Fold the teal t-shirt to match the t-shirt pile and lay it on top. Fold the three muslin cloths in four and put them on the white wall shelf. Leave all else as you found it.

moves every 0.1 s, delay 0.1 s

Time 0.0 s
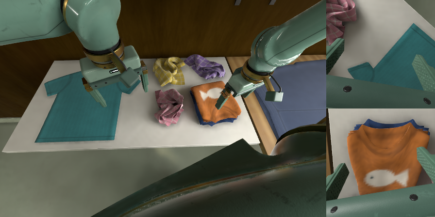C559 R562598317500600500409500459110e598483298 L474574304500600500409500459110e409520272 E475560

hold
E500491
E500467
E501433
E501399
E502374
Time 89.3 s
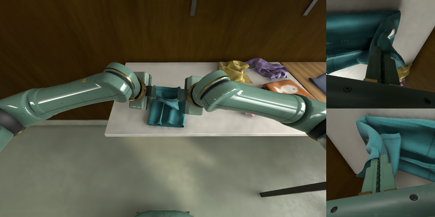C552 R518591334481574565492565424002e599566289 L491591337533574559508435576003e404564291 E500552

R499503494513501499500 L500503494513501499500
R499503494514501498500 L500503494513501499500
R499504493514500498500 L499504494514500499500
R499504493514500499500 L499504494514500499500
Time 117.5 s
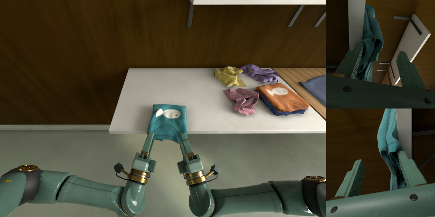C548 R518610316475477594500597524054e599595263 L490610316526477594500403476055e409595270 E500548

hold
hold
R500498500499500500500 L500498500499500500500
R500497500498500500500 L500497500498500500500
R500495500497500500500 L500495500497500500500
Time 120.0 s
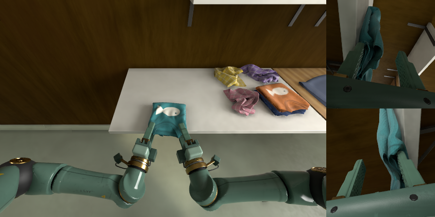C548 R517606323475498597500600502051e601590267 L491606323527498596500400498052e406590273 E500548

R500500501 L500500501
hold
hold
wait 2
R500501500499500500493 L500501500500500500493e501498503
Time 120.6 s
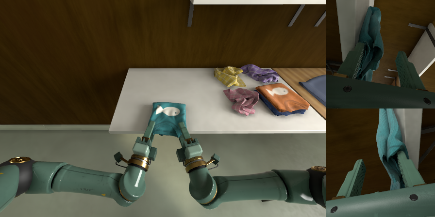C548 R517606323475498597500600502051e601590267 L491606324527498596500400499052e406590273 E500548

R500503500499500500482 L500503500500500500482
R500504500499500500500 L500504499
R500506499499500500489 L500506499499500500489
R500506499499500500500 L500506499
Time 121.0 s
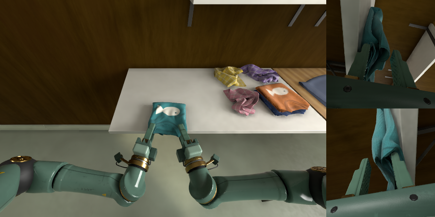C548 R517608323475499597500600501022e601591267 L491608324527499596500400499023e406590274 E500548

R500506499499500500490 L500507500499500500490
R500506500 L500507499
R500506500499500499495 L500506499500500500493
R500505499 L500505500500500500493
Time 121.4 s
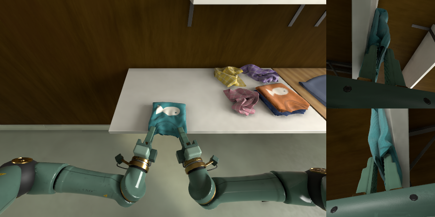C548 R517611324475500597500600500007e600591267 L491611324527500596500400500006e407591273 E500548

R500504499500500500500 L500503500
hold
hold
hold
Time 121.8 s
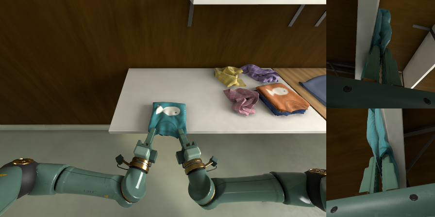C548 R517612323475500597500600500007e600592266 L491612324527500596500400500006e407591273 E500548

L500500500500500500490
hold
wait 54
R500500498 L500499498
R500500496 L500499496
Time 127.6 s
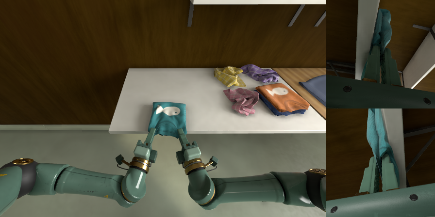C548 R517612323475500597500600500007e600592266 L491612324527500596500400500005e407591273 E500548

R500500494 L500500494
R500500493 L500500492
R500500492 L500500491
R500500491 L500500491
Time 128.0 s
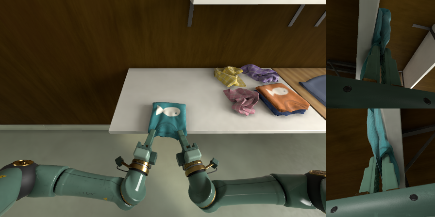C548 R517612321475501597500600499007e600593265 L491612321527500596500400500005e407592271 E500548

R500500491 L500501492
R500500492 L500500492
R500500493501499500500 L500500493
R500500495 L500500495
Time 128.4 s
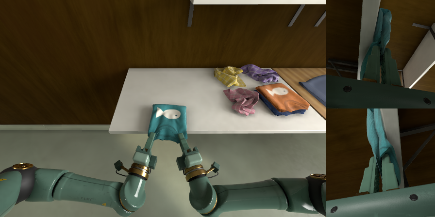C548 R517613318475500597500600500007e601594263 L491612318527500596500400500005e406593270 E500548

R500500497 L500500497
Le501498503
hold
hold
